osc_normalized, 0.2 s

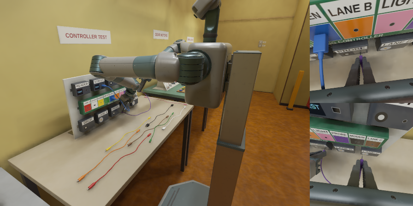R 619 -217 199, 50 0 -87, 0 -100 0, 9. L 664 -25 76, 50 0 -86, 0 -100 0, 9. Base. Camera -108 846 564, 45 -82 -35, -88 -48 1

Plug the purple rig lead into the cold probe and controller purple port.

[0.000, 0.000, 0.000, 0.000, 0.000, 0.000, 1.00, 0.057, -0.002, 0.001, -0.012, 0.006, 0.004, 1.00, 0.000, 0.000, 0.000]
